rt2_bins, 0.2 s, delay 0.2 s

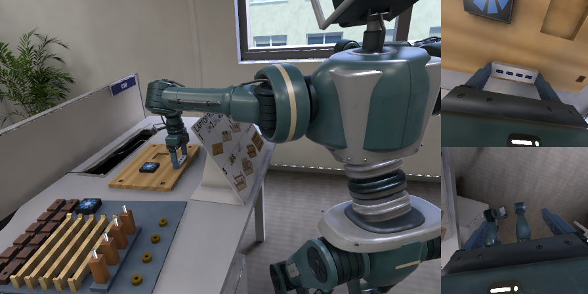R 326 -133 209, 0 0 -100, 0 -100 0, 110. L 518 439 36, 0 0 -100, 89 -45 0, 89. Base. Camera -609 477 605, 89 -16 -43, -22 -97 -9

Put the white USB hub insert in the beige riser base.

0 128 128 128 128 128 128 0 128 128 128 128 128 128 19 128 128 128
